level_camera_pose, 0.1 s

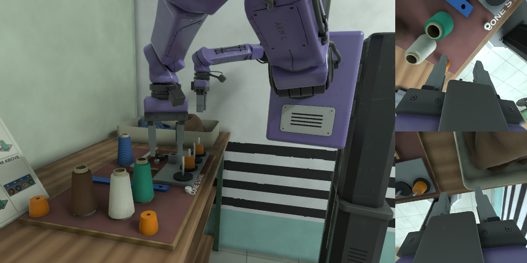R 21 155 1076, 0 100 0, 21 0 98, 50. L -68 180 560, 1 100 1, 98 -1 19, 51. Base. Camera 341, 1 23 97, 100 -3 0
R505539519500600500521500598050 L483545390501600501598499519051 B500500500

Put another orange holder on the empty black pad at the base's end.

L480545383500600500597500524051
